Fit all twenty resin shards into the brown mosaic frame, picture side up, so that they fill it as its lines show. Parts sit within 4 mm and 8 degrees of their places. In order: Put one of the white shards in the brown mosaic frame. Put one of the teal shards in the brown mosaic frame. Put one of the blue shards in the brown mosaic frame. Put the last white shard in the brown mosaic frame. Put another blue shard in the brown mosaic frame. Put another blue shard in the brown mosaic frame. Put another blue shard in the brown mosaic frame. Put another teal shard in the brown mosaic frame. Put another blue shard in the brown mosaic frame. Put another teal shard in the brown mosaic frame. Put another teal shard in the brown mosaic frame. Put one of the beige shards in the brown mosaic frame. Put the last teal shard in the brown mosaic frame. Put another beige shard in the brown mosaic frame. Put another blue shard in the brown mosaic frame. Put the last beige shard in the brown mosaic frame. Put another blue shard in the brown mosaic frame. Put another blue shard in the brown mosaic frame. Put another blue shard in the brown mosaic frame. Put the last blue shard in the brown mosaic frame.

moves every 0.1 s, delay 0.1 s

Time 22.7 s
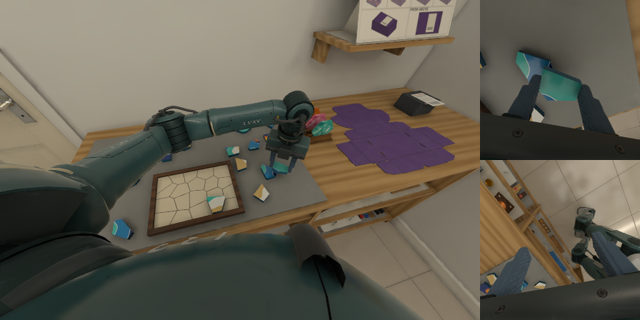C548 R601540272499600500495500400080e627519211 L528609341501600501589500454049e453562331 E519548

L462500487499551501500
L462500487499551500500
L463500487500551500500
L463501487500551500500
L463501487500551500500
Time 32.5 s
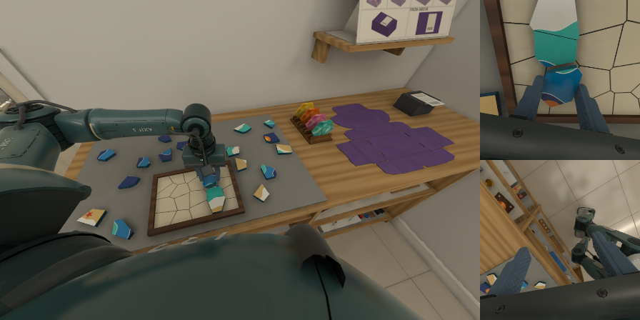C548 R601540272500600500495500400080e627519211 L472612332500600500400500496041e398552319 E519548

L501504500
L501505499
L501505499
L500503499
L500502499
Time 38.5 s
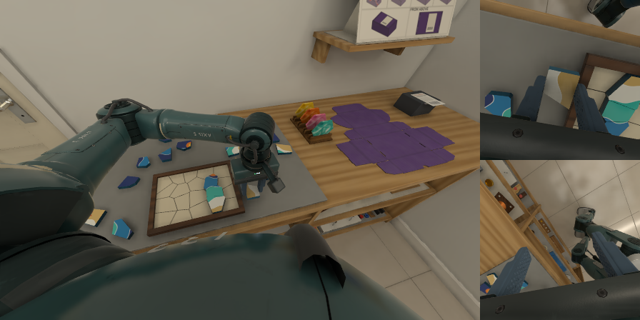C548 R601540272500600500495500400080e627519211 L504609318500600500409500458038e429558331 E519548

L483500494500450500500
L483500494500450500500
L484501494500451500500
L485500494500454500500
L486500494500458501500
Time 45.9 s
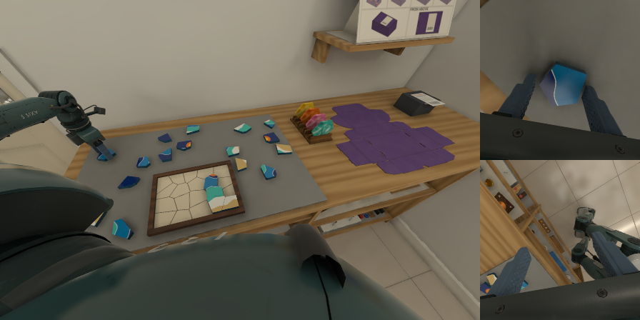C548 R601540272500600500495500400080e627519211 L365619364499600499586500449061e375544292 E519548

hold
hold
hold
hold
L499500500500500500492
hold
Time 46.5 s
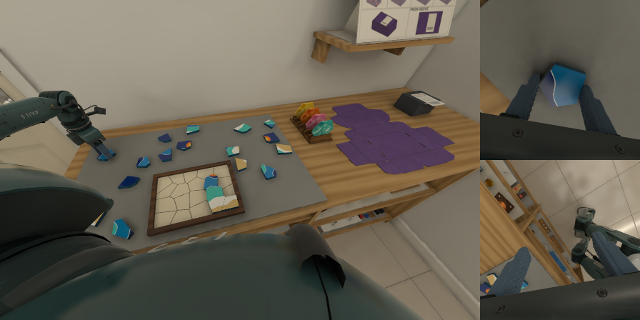C548 R601540272500600500495500400080e627519211 L365619364499600499586500449052e375544292 E519548

hold
hold
L501491500
L502482499
L506480497501501500500
L513483495500504500500
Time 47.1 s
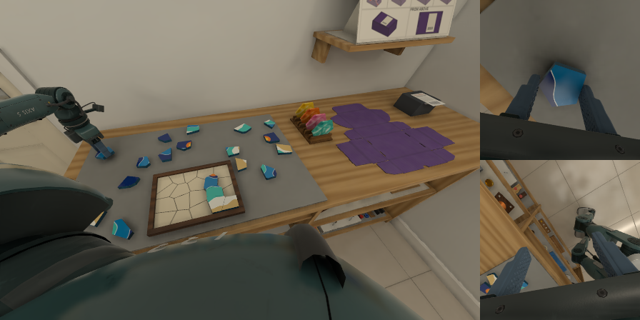C548 R601540272500600500495500400080e627519211 L366614364499600499586500448052e374542290 E519548

L526488491500508500500
L538493486500511500500
L548497482499513500500
L554499481499515500500
L557500480500516500500
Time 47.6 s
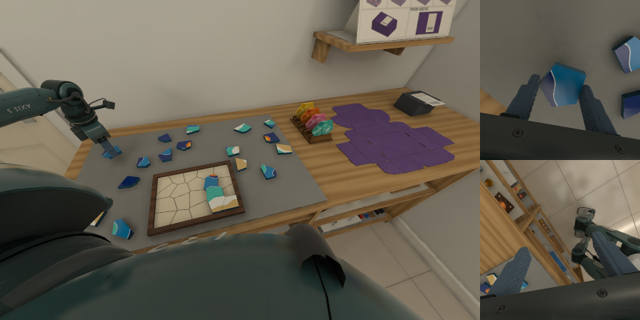C548 R601540272500600500495500400080e627519211 L382609359499600500576501435052e371538286 E519548

L557500479500516499500
L557500479499516499500
L556501480499516499500
L557501481500516499500
L556500480500516500500
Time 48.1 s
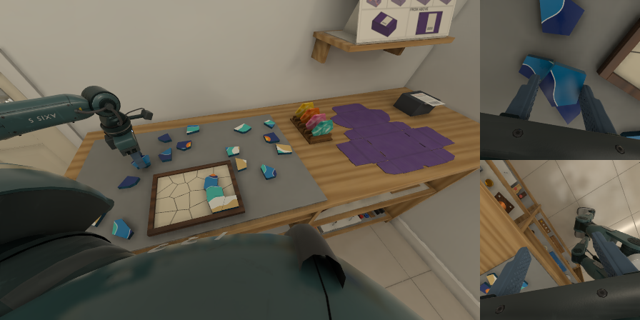C548 R601540272500600500495500400080e627519211 L417609347499600500550501413052e373540288 E519548

L556500480500516500500e511514524
L556500481500515500500
L552499482500514500500
L547501483499514499500
L538502487500511499500
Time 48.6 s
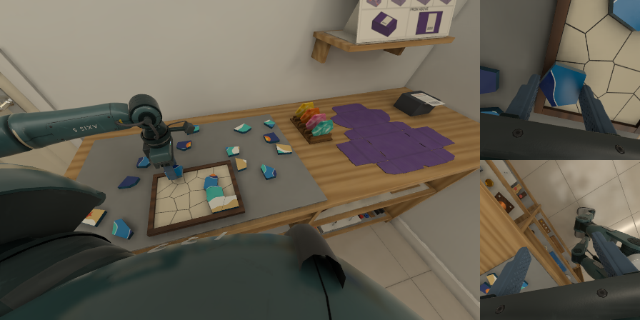C548 R601540272500600500495500400080e627519211 L447609336499600501523501403052e382550303 E519548

L530503490500508500500
L520503493500506500500
L512503495500504500500
L505503498
L501502500
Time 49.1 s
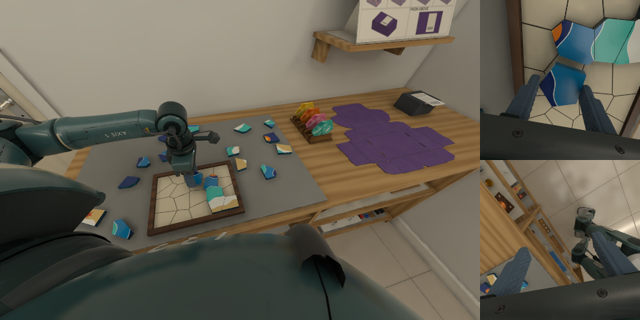C548 R601540272500600500495500400080e627519211 L460610332500600501511501401052e388554309 E519548

L500501500
hold
hold
L500502500
L500503500
L500504500
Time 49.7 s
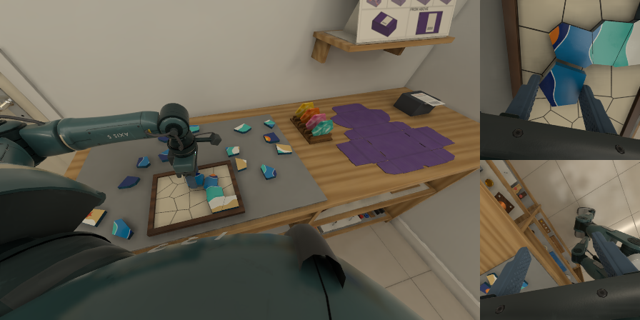C548 R601540272500600500495500400080e627519211 L460611332500600501511501401052e388554309 E519548

L500505500
L500505500
L500504500
L501505500
L501505500
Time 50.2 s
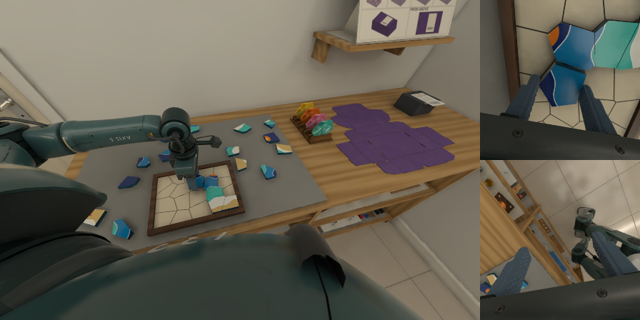C548 R601540272500600500495500400080e627519211 L460614332500600501511501401052e388556309 E519548

L501503500
L500502500
L500501500
hold
hold
L500500500500500500510
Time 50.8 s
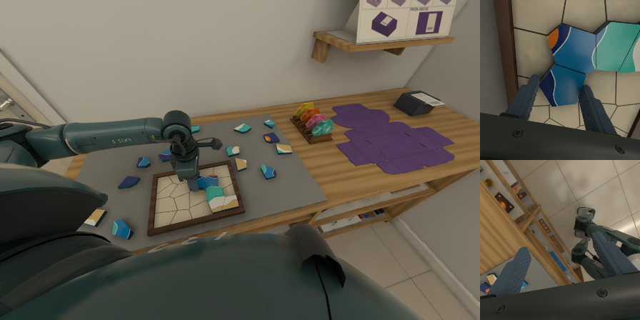C548 R601540272500600500495500400080e627519211 L460615332500600501511501401052e388556309 E519548

L500500500500500500504
hold
hold
hold
hold
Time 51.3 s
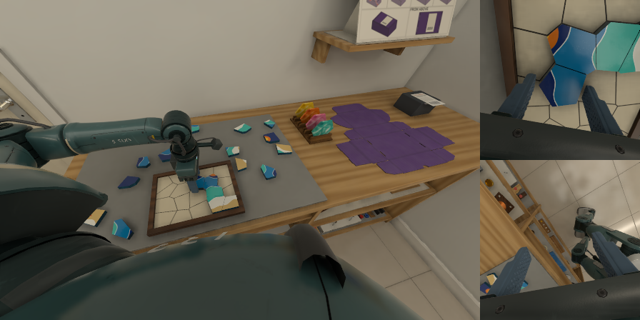C548 R601540272500600500495500400080e627519211 L460615332500600501511501401058e388556309 E519548

hold
hold
L500497500
L500492500
L499489503500498500509
L497489508500493500500
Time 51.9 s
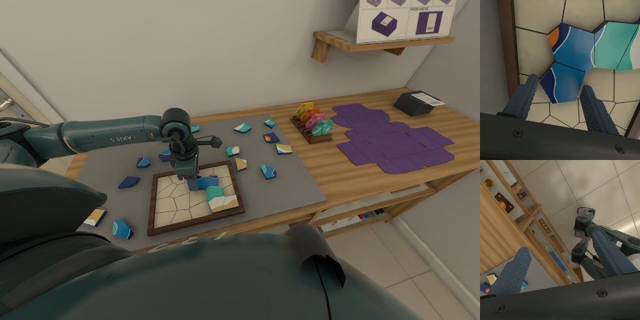C548 R601540272500600500495500400080e627519211 L460612332500600501512501401061e388555309 E519548

L492492516500485500500
L487495527500475500500
L484497537500467500500
L481499543500461500500
L479500546500457500500
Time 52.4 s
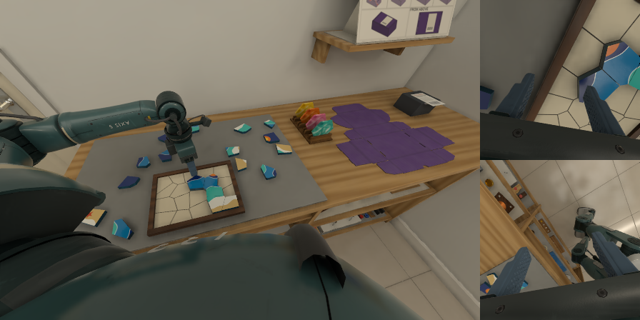C548 R601540272500600500495500400080e627519211 L454610346500600500553501415065e388554309 E519548

L478500547501456500500
L480499546501459500500e509499509
L481499543500462500500
L484502536500467500500
L487506529501473501500
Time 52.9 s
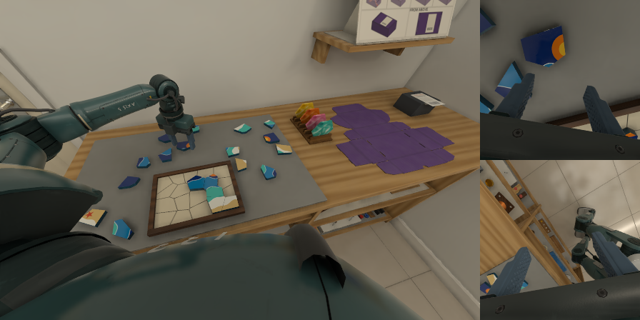C548 R601540272500600500495500400080e627520211 L442610370500600499597500477065e392554313 E519548

L491508521501481501500
L495507514501488500500
L497506508501494500500
L499504503
L500502500
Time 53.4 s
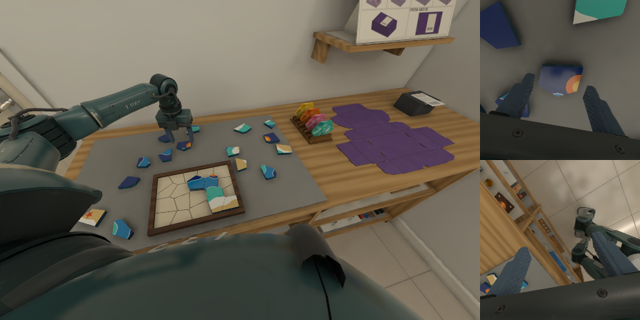C548 R601540272500600500495500400080e627520211 L439614379499600500600501504065e396556316 E519548

L500501499500500500500
hold
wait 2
L500504500
L500508500
L500510500
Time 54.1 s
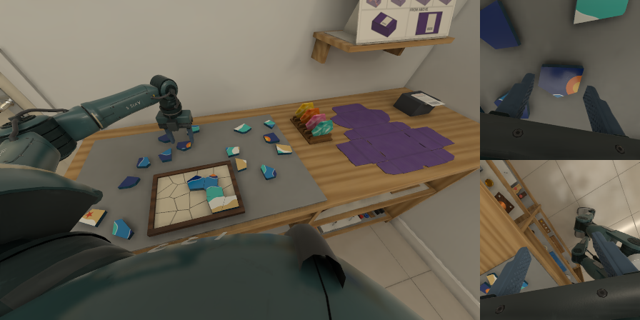C548 R601540272500600500495500400080e627520211 L438615379499600500600501504065e396557316 E519548

L500509500
L500506500
L500503500
hold
hold
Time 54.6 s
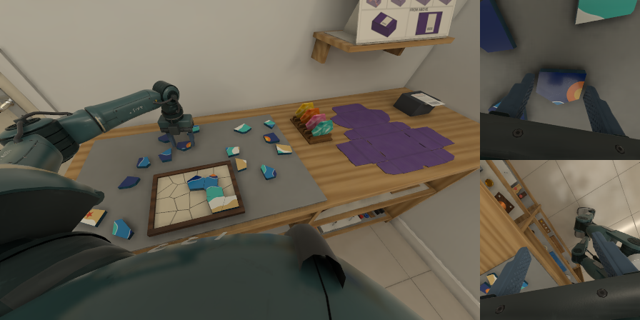C548 R601540272500600500495500400080e627520211 L439619379499600500600501504065e396558316 E519548

L500500500500500500485
hold
hold
hold
hold
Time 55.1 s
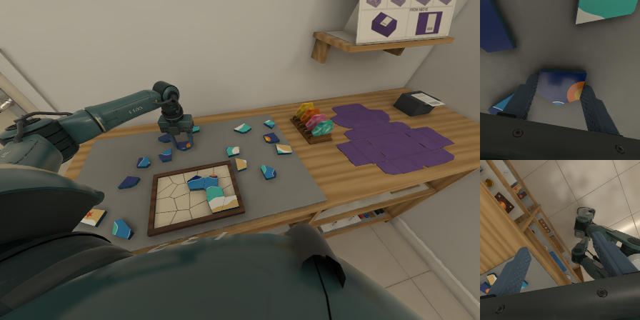C548 R601540272500600500495500400080e627520211 L438619378499600500600501504055e396558316 E519548

L500500500500500500492
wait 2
L500491500
L500483499
L503480495
L509482489
L516488479500499500500
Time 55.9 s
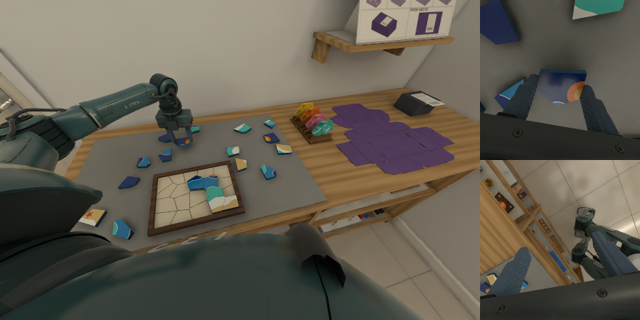C548 R601540272500600500495500400080e627520211 L440611376499600501600501504055e395556316 E519548

L523494469
L529498460499499500500
L533499456499499500500
L533500457
L530501460499499500500
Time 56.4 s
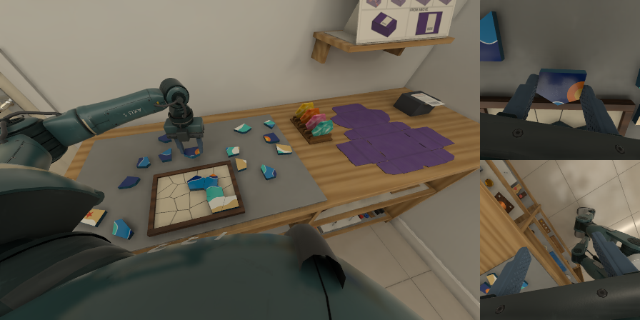C548 R601540272500600500495500400080e627520211 L456609355499600501600501506055e393557314 E519548

L524503467
L519504475500499500500
L513504484
L507503491
L503502496
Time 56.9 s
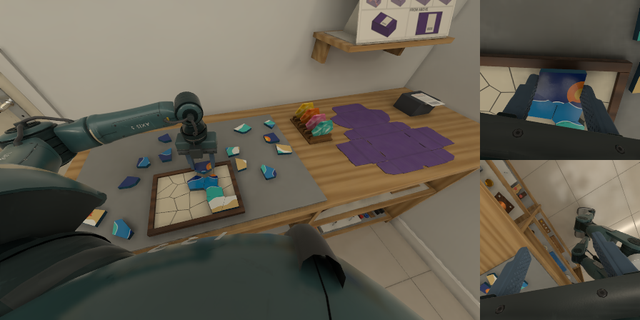C548 R601540272500600500495500400080e627520211 L466610343499600501600501508055e396559315 E519548

L501502499
hold
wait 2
L500501500
L500502500
L500504499
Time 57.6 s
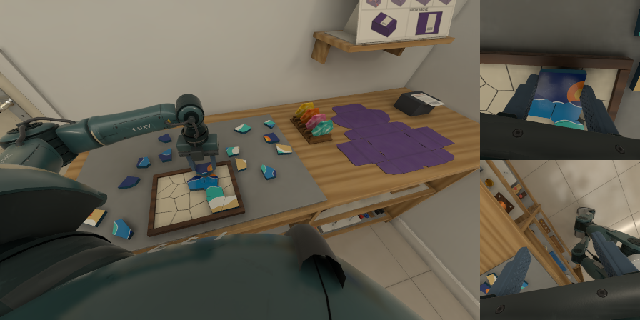C548 R601540272500600500495500400080e627520211 L466611343499600501600501507055e396560315 E519548

L500505499
L500504499
L500503498
L500502498
L500502500
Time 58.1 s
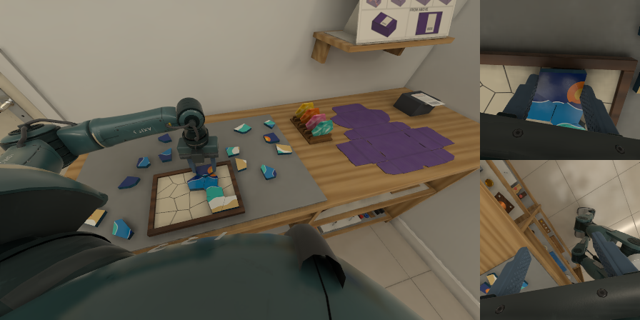C548 R601540272500600500495500400080e627520211 L466614342499600501600500507055e396561315 E519548

L500502501
hold
hold
L500500500
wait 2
L500500500500500500510
L500500500500500500504
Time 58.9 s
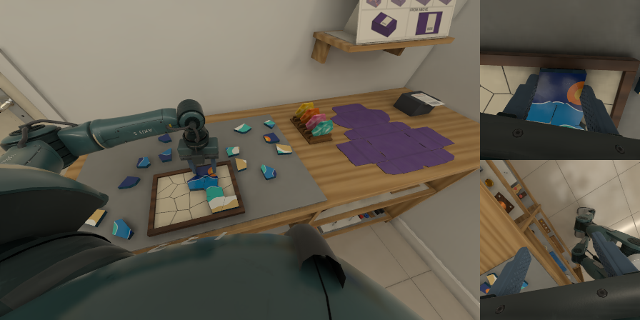C548 R601540272500600500495500400080e627520211 L466614342499600501600501507055e396561315 E519548

hold
hold
L500497500
L500492500
L497490503500503500495
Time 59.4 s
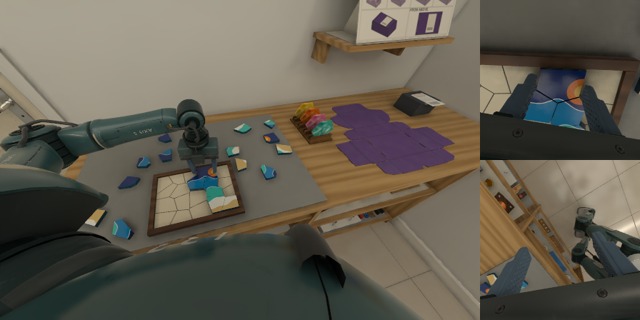C548 R601540272500600500495500400080e627520211 L466613342499600501600500507059e396560315 E519548

L493493507500508500500
L486496514500517499500
L477497523500528499500
L468498530500537500500
L465500534500542500500
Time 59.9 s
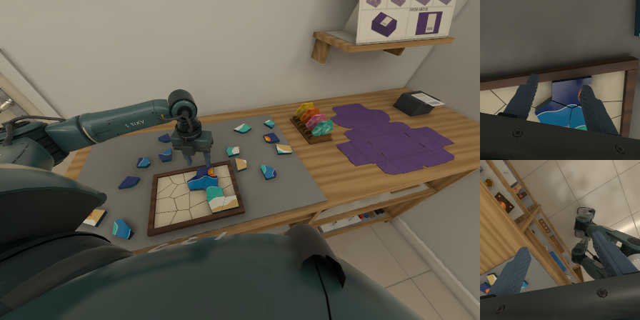C548 R601540272500600500495500400080e627520211 L458610350500600501597500474054e391556312 E519548

L463500536500545499500e492488496
L462500536500546499500
L462499537501546500500
L462499537501546500500
L463499537501546500500
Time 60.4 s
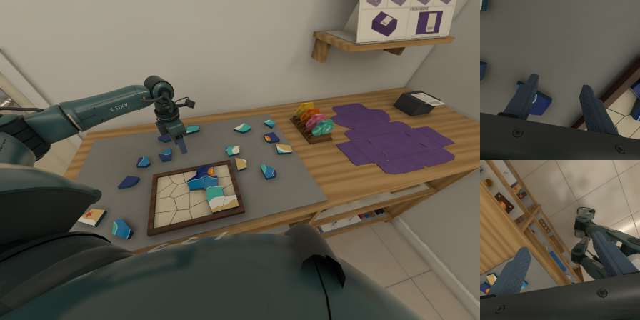C548 R601540272500600500495500400080e627519211 L439610368501600499552499415054e389552311 E519548

L464500535501544500500
L465501534501542501500
L471504529501536501500
L478507523501528501500
L485507516501520501500
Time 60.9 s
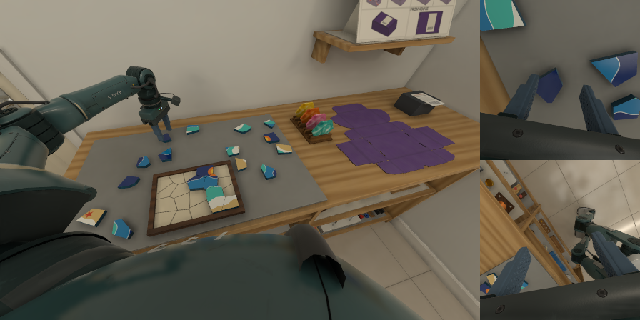C548 R601540272500600500495500400080e627519211 L418611387500600499471499404054e396552317 E519548

L491507509501512500500
L496505504501506500500
L499503501
L500502500
hold
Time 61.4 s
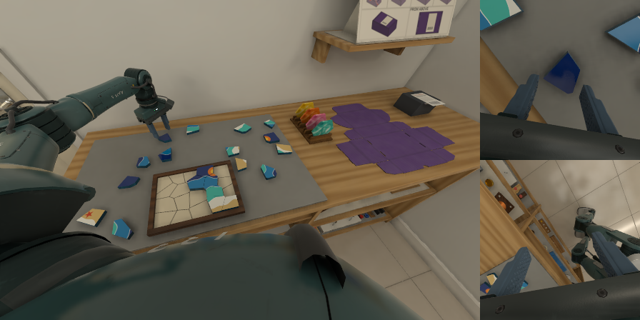C548 R601540272500600500495500400080e627519211 L414614391499600500456500410054e397553318 E519548

hold
hold
L500504500
L499508501
L500509501
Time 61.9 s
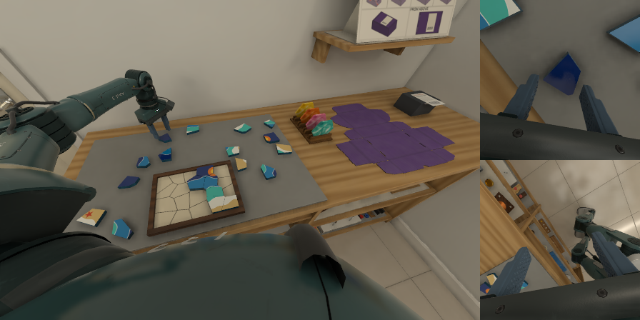C548 R601540272500600500495500400080e627519211 L414616391499600500456500410054e397554318 E519548

L500508500500501500500
L500505500
L500502500
hold
L500500500500500500486
hold
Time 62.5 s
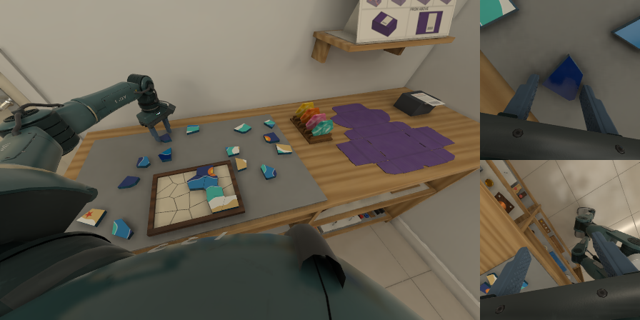C548 R601540272500600500495500400080e627519211 L414618391499600500455500411054e398554318 E519548

hold
hold
hold
L500500500500500500491
hold
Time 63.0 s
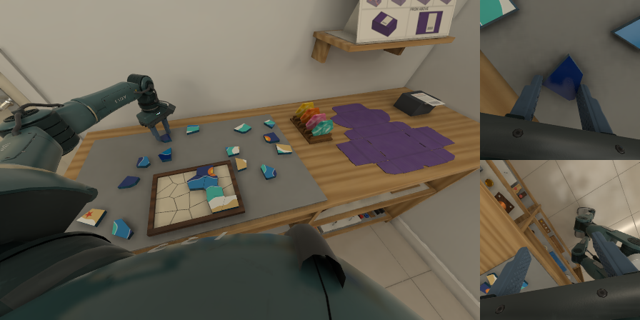C548 R601540272500600500495500400080e627519211 L414618391499600500455500411045e398554318 E519548

hold
L500492500
L501483499500499500500
L504480494500496500500
L508482486499492500500
L516488475499484500500
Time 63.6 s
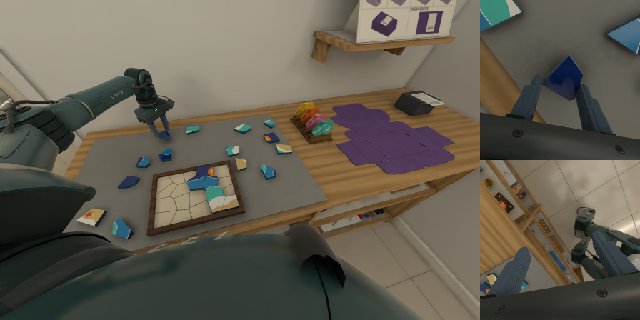C548 R601540272500600500495500400080e627519211 L415611389499600500459500409045e395552316 E519548

L524493464500476500500
L530497454500470500500
L534499448499466499500
L536501446499464499500
L535501446499464499500
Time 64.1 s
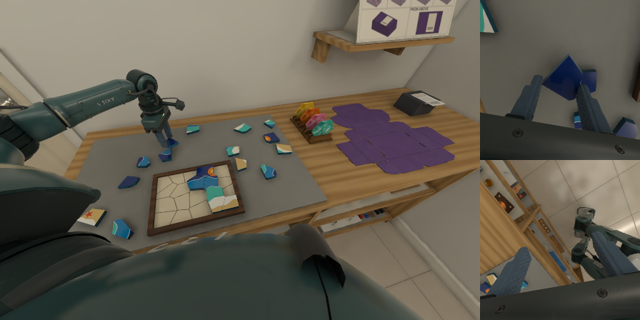C548 R601540272500600500495500400080e627519211 L429608370499600501503501400045e386550308 E519548

L533501450499466500500
L530501454499469500500
L524503463500475500500
L519504471500481500500
L514504480499487500500
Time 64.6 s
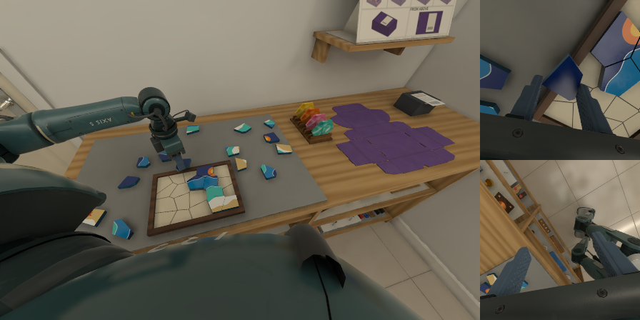C548 R601540272500600500495500400080e627519211 L446609344499600501559502419045e382550303 E519548

L508503489499492500500
L503503496500496500500
L501502499
hold
hold
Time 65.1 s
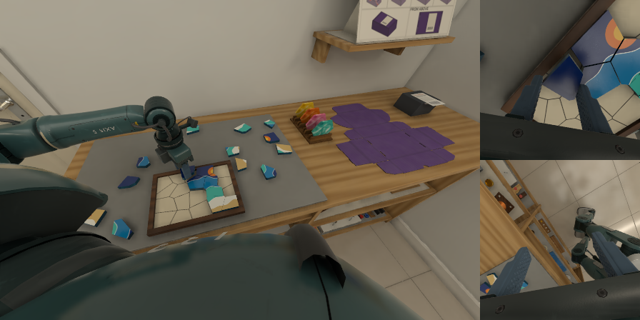C548 R601540272500600500495500400080e627519211 L450610338499600501570501429045e383551304 E519548

L500501500
L499502499
L499504499
L500506500
L502506501
L504505502e503500504
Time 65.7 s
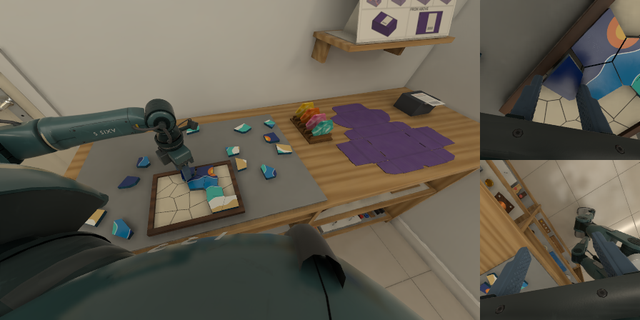C548 R601540272500600500495500400080e627519211 L450612338499600501570501429045e383552304 E519548

L503504502
hold
hold
hold
L500500500500500500510
L500500500500500500504
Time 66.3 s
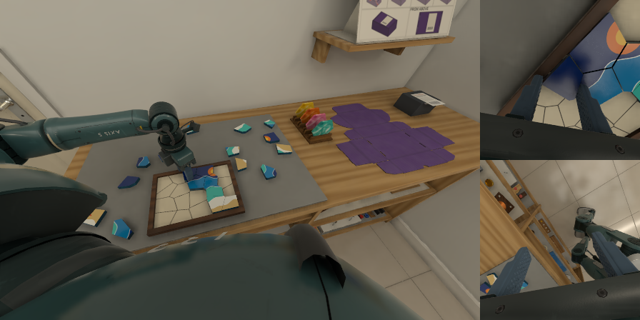C548 R601540272500600500495500400080e627519211 L451614339499600501570501428045e384552305 E519548

L500497500
L500492500
L499491504500499500512
L499493511500496500500
L498496523500491500500
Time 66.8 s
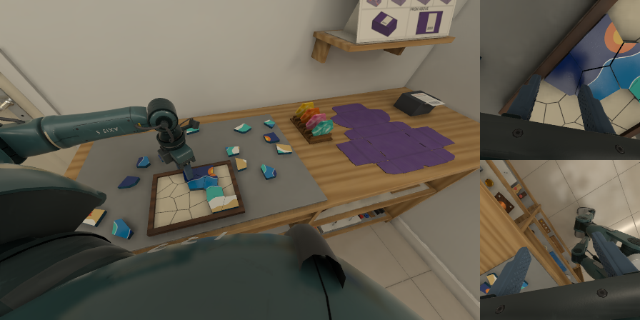C548 R601540272500600500495500400080e627519211 L451611339499600501570501429054e384551305 E519548

L496498538500484500500
L494499552500478500500
L493499561500475500500
L493499565500473500500
L493499567501472500500
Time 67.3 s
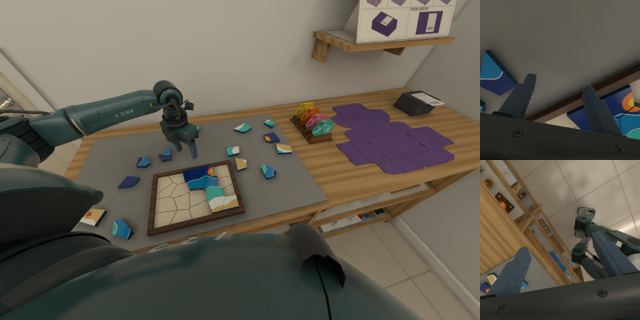C548 R601540272500600500495500400080e627519211 L448610362499600500590501456061e391554313 E519548

L492500565501474501500
L493500560501476501500
L494501552501479500500
L495504542501483500500
L497507532502487500500
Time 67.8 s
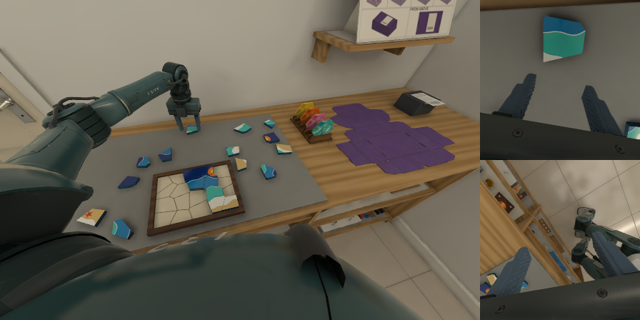C548 R601540272500600500495500400080e627519211 L444610395499600498600501502061e413555327 E519548

L498508521502492501500
L498506512501496501500
L499504505
L500502502
hold
